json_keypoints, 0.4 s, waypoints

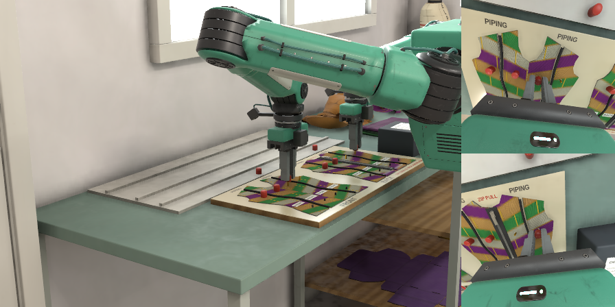R 420 -233 45, 0 0 -100, -9 -100 0, 14. L 451 116 45, 0 1 -100, -9 -100 -1, 14. Base. Camera -311 1580 532, 52 -82 -25, -85 -53 -2
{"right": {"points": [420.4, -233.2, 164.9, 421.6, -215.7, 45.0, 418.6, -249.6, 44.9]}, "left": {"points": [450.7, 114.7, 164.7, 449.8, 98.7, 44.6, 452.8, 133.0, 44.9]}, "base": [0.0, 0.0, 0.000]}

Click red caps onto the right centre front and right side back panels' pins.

{"right": {"points": [419.9, -233.1, 153.3, 420.9, -218.1, 33.3, 418.4, -247.0, 33.2]}, "left": {"points": [450.5, 115.4, 153.5, 450.1, 102.1, 33.4, 452.6, 130.9, 33.7]}}
